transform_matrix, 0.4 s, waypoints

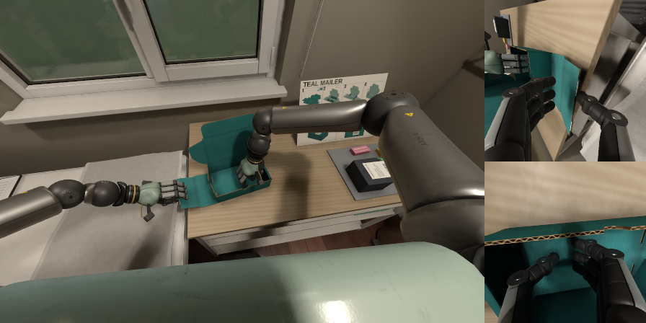R 477 -64 23, -3 12 -99, -25 96 12, 19, tips 0 -19 144, 23 19 146, 0 18 147, -23 18 147. L 410 209 57, 19 -75 -64, -17 62 -77, 32, tips 0 26 145, 23 -24 147, 0 -24 147, -23 -23 147. Base. Head -5 55. Camera 122 -4 672, 57 -5 -82, -9 -100 0
right matrix: -0.967 -0.254 -0.030 0.477 -0.256 0.959 0.119 -0.064 -0.002 0.123 -0.992 0.023; gripper: 0.019; thumb: 0.000 -0.019 0.144; index: 0.023 0.019 0.146; middle: 0.000 0.018 0.147; ring: -0.023 0.018 0.147
left matrix: -0.968 -0.167 0.185 0.410 -0.249 0.618 -0.746 0.209 0.010 -0.768 -0.640 0.057; gripper: 0.032; thumb: 0.000 0.026 0.145; index: 0.023 -0.024 0.147; middle: 0.000 -0.024 0.147; ring: -0.023 -0.023 0.147
base: 0.000 0.000 0.000
head: -0.087 0.961

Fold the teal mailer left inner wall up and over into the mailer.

right matrix: -0.966 -0.255 -0.036 0.477 -0.258 0.957 0.132 -0.065 0.001 0.137 -0.991 0.012; gripper: 0.033; thumb: 0.000 -0.033 0.149
left matrix: -0.968 -0.158 0.194 0.416 -0.250 0.588 -0.770 0.188 0.008 -0.794 -0.608 0.081; gripper: 0.030; thumb: 0.000 0.024 0.145
head: -0.085 0.961
